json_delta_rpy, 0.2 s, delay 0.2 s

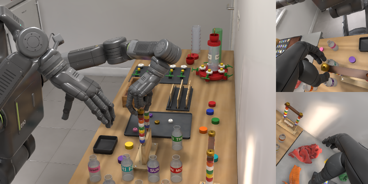R 437 -305 431, 0 0 -100, 100 0 0, 96, tips 15 -12 123, 21 106 124, 4 106 125, -13 107 122, -28 104 102. L 488 65 246, 0 0 -100, 80 60 0, 29, tips 15 -25 124, 24 -68 125, 7 -69 126, -10 -40 66, -21 -39 60. Base. Camera 745 -1081 914, -20 87 -46, 98 20 -5

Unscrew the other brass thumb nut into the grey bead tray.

{"left": {"grip": 0.26, "thumb": {"thumb_x": -0.1, "thumb_y": -2.2, "thumb_z": 0.0}, "index": {"index_x": 0.0, "index_y": 3.0, "index_z": 0.0}, "middle": {"middle_x": 0.0, "middle_y": 4.0, "middle_z": -1.0}}}
